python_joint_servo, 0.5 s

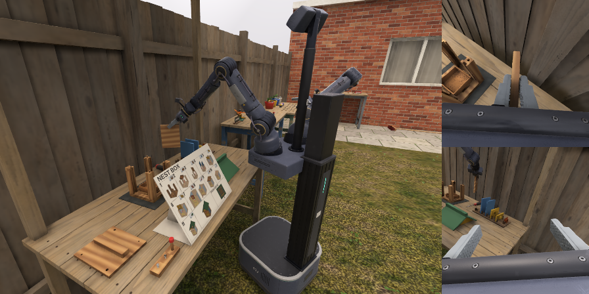R joints -38 -33 -97 111 35 87 35, 257 -391 404, 63 77 -7, 74 -58 35, 110. L joints 19 25 1 98 86 -43 106, 534 513 311, 39 67 -63, 86 -51 0, 13. Torso joints 581. Base. Camera -634 1041 641, 73 -58 -35, -62 -78 0
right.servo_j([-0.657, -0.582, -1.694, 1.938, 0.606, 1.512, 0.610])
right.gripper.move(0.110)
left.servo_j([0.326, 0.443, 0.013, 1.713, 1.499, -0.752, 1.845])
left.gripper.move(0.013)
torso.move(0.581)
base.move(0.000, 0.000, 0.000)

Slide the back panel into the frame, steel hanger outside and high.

left.servo_j([0.341, 0.514, -0.020, 1.477, 1.723, -0.994, 1.800])
left.gripper.move(0.000)
